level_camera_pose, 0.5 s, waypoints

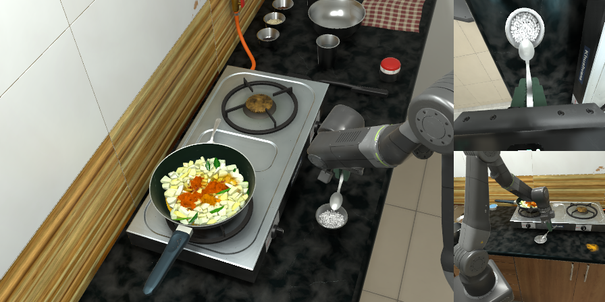R 195 1040 852, 10 97 21, -89 -1 46, 9. Camera 1172, -7 74 67, 100 9 0
R549760463510597521411499546009

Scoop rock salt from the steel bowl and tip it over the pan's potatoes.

R548768461512596524412499547000
